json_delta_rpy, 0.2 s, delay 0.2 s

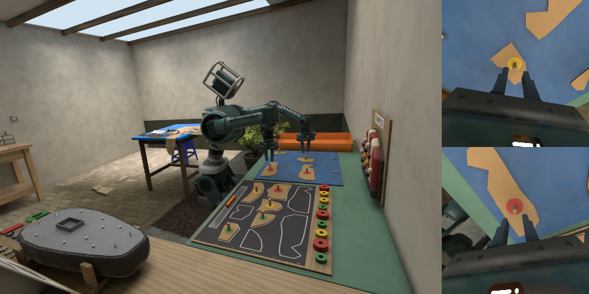R 311 7 88, -1 0 -100, 92 -40 -1, 29. L 541 201 85, 0 0 -100, -93 -37 0, 29. Base. Camera 452 -1390 559, -30 92 -25, 95 29 -10

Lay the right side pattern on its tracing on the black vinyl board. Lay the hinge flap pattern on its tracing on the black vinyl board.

{"right": {"position": {"x": 1.8, "y": 4.4, "z": -12.1}, "rotation": {"roll": 0.0, "pitch": -0.5, "yaw": 0.0}}, "left": {"position": {"x": -1.0, "y": 3.3, "z": -11.8}}}
